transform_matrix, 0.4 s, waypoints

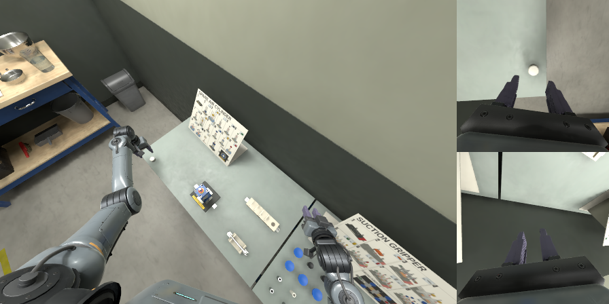R 363 -300 245, 71 0 -71, 0 100 0, 30. L 474 596 107, 0 0 -100, -71 71 0, 56. Base. Head 15 64. Camera 220 16 929, 42 11 -90, 26 -97 0
right matrix: -0.708 -0.004 0.707 0.363 -0.006 1.000 -0.001 -0.300 -0.707 -0.005 -0.708 0.245; gripper: 0.030
left matrix: -0.707 -0.707 0.002 0.474 -0.707 0.707 -0.001 0.596 -0.001 -0.002 -1.000 0.107; gripper: 0.056
base: 0.000 0.000 0.000
head: 0.262 1.117

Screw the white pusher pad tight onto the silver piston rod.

right matrix: -0.708 -0.004 0.706 0.363 -0.007 1.000 -0.001 -0.300 -0.706 -0.005 -0.708 0.194
left matrix: -0.707 -0.707 0.002 0.474 -0.707 0.707 0.000 0.597 -0.001 -0.001 -1.000 0.051
head: 0.264 1.117
